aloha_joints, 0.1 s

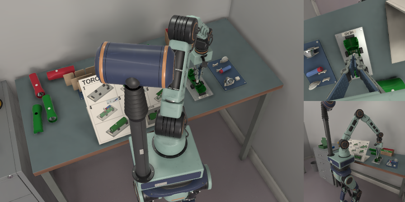R joints 24 26 -10 110 7 44 -48, 415 -246 89, 1 0 -100, -17 99 0, 2. Torso joints 404. Base. Camera -670 190 1355, 61 -11 -79, -21 -98 -3
[0.426, 0.462, -0.176, 1.921, 0.119, 0.765, -0.840, 0.02, 0.404, 0.000, 0.000, 0.000]

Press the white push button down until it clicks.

[0.427, 0.467, -0.175, 1.923, 0.121, 0.758, -0.842, 0.04, 0.404, 0.000, 0.000, 0.000]
